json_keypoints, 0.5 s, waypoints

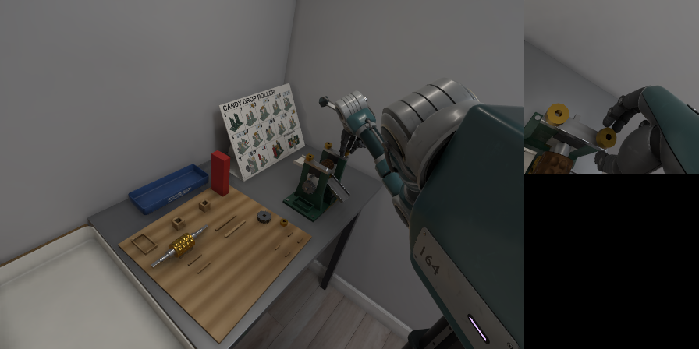R -112 -633 202, 0 -1 -100, -81 -58 0, 31, tips 15 24 124, 23 70 125, 7 70 125, -10 40 66, -21 39 59. Base. Camera 351 146 703, -18 -78 -60, -98 14 11
{"arm": {"points": [-112.5, -631.6, 322.4, -91.3, -618.0, 202.3, -133.0, -647.6, 202.5], "thumb": [14.9, 23.8, 124.4], "index": [23.4, 69.9, 125.2], "middle": [6.6, 69.9, 125.0], "ring": [-10.0, 40.1, 66.0], "little": [-21.4, 38.9, 59.5]}, "base": [0.0, 0.0, 0.000]}

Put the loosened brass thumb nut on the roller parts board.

{"arm": {"points": [-112.3, -634.0, 322.0, -95.0, -622.4, 202.0, -128.9, -646.9, 202.0], "thumb": [14.9, 28.8, 124.4], "index": [23.4, 65.9, 125.2], "middle": [6.6, 65.0, 125.0], "ring": [-10.2, 40.3, 65.7], "little": [-21.4, 39.1, 59.5]}}
